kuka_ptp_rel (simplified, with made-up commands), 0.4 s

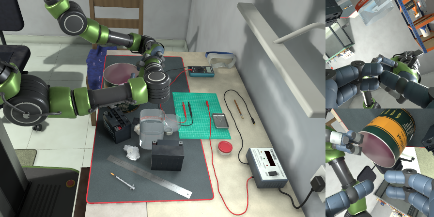R joints -18 20 74 84 -81 125, 500 131 263, -42 66 -62, -29 -75 -60, 14, tips 0 -16 129, 12 15 131, -12 15 131. L joints 25 21 47 108 -97 126, 544 186 238, -14 -99 -9, 78 -16 60, 0, tips 0 9 130, 12 -5 129, -12 -8 131. Torso joints 724. Base. Camera 555 -709 862, 5 74 -67, 100 0 7

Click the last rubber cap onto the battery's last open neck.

R: PTP_REL {A1 0.77, A2 -2.01, A3 -6.05, A4 15.64, A5 7.43, A6 -9.06}
R: GRIP(13.7)
L: PTP_REL {A1 0.01, A2 0.04, A3 -0.07, A4 0.00, A5 -0.01, A6 -0.02}
